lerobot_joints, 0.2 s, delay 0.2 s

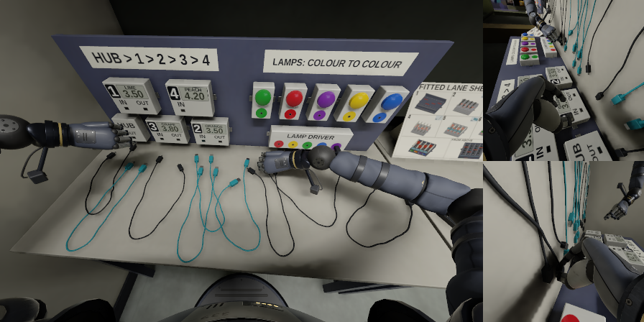R joints 64 53 -82 109 85 -27 -78, 548 -92 839, 71 23 -67, -31 95 0, 3, tips 15 35 124, 16 61 125, 6 44 72, -10 40 64, -21 39 58. L joints 42 88 -41 103 130 -47 -113, 531 382 969, 74 -5 -67, 7 100 0, 17, tips 15 -24 124, 15 -70 125, 6 -43 74, -10 -40 66, -21 -40 59. Torso joints 615. Base. Head 0 48. Camera 129 0 1325, 67 0 -74, 0 -100 0
{"right_j1.pos": 64.0, "right_j2.pos": 53.1, "right_j3.pos": -81.6, "right_j4.pos": 109.1, "right_j5.pos": 85.3, "right_j6.pos": -26.5, "right_j7.pos": -78.2, "right_grip.pos": 3, "right_thumb_x.pos": 15.2, "right_thumb_y.pos": 34.6, "right_thumb_z.pos": 123.8, "right_index_x.pos": 15.5, "right_index_y.pos": 61.0, "right_index_z.pos": 124.6, "right_middle_x.pos": 6.5, "right_middle_y.pos": 44.0, "right_middle_z.pos": 72.4, "right_ring_x.pos": -9.9, "right_ring_y.pos": 40.0, "right_ring_z.pos": 63.9, "right_little_x.pos": -21.0, "right_little_y.pos": 39.3, "right_little_z.pos": 57.7, "left_j1.pos": 41.9, "left_j2.pos": 87.9, "left_j3.pos": -41.4, "left_j4.pos": 103.2, "left_j5.pos": 130.1, "left_j6.pos": -46.5, "left_j7.pos": -113.2, "left_grip.pos": 18, "left_thumb_x.pos": 15.0, "left_thumb_y.pos": -24.0, "left_thumb_z.pos": 123.9, "left_index_x.pos": 15.2, "left_index_y.pos": -69.7, "left_index_z.pos": 125.2, "left_middle_x.pos": 5.9, "left_middle_y.pos": -43.0, "left_middle_z.pos": 74.3, "left_ring_x.pos": -9.9, "left_ring_y.pos": -40.0, "left_ring_z.pos": 65.9, "left_little_x.pos": -21.2, "left_little_y.pos": -39.6, "left_little_z.pos": 59.5, "t1.pos": 614.9, "forward.pos": 0.0, "left.pos": 0.0, "turn_left.pos": 0.0, "pan.pos": 0.0, "tilt.pos": 48.0}

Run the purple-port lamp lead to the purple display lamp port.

{"right_j1.pos": 68.9, "right_j2.pos": 58.6, "right_j3.pos": -77.9, "right_j4.pos": 114.9, "right_j5.pos": 82.8, "right_j6.pos": -31.4, "right_j7.pos": -67.8, "right_grip.pos": 0, "right_thumb_x.pos": 17.1, "right_thumb_y.pos": 49.8, "right_thumb_z.pos": 119.1, "right_index_x.pos": 17.8, "right_index_y.pos": 47.5, "right_index_z.pos": 120.1, "right_middle_x.pos": 6.5, "right_middle_y.pos": 44.1, "right_middle_z.pos": 67.7, "right_ring_x.pos": -9.8, "right_ring_y.pos": 39.9, "right_ring_z.pos": 59.6, "right_little_x.pos": -20.7, "right_little_y.pos": 39.3, "right_little_z.pos": 54.2, "left_j1.pos": 41.9, "left_j2.pos": 87.9, "left_j3.pos": -41.4, "left_j4.pos": 103.2, "left_j5.pos": 130.1, "left_j6.pos": -46.5, "left_j7.pos": -113.1, "left_grip.pos": 18, "left_thumb_x.pos": 15.0, "left_thumb_y.pos": -23.9, "left_thumb_z.pos": 123.9, "left_index_x.pos": 15.8, "left_index_y.pos": -68.6, "left_index_z.pos": 125.2, "left_middle_x.pos": 5.7, "left_middle_y.pos": -43.2, "left_middle_z.pos": 74.6, "left_ring_x.pos": -9.9, "left_ring_y.pos": -39.9, "left_ring_z.pos": 65.8, "left_little_x.pos": -21.8, "left_little_y.pos": -39.7, "left_little_z.pos": 59.1, "t1.pos": 615.0, "forward.pos": 0.0, "left.pos": 0.0, "turn_left.pos": 0.0, "pan.pos": 0.0, "tilt.pos": 48.0}
